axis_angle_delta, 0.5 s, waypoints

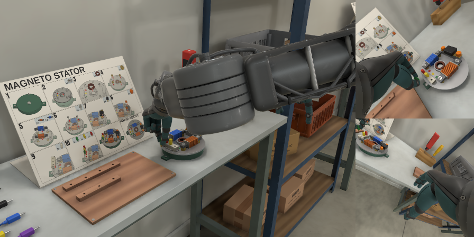R 384 -30 109, 0 0 -100, 100 0 0, 86, tips 15 -4 125, 24 97 125, 6 98 125, -10 40 66. L 576 337 63, 1 -4 -100, -99 16 -2, 1, tips 15 -34 124, 16 -56 125, 6 -44 71, -10 -41 63. Base. Camera -139 861 529, 70 -58 -41, -63 -77 1

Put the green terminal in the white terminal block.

right position: 0.0 0.0 0.0; gripper: 8.6; thumb: 0.0 0.0 0.0; index: 0.1 0.0 0.0; middle: 0.0 0.0 0.0; ring: 0.0 0.0 0.0
left position: -0.5 -1.0 3.1; rotation: 0.02 0.02 -1.00 15.9; gripper: 0.0; thumb: 0.1 -0.2 0.0; index: 0.0 0.2 -0.1; middle: 0.0 0.0 0.0; ring: 0.0 0.0 0.0
base: 0.0 0.0 0.0
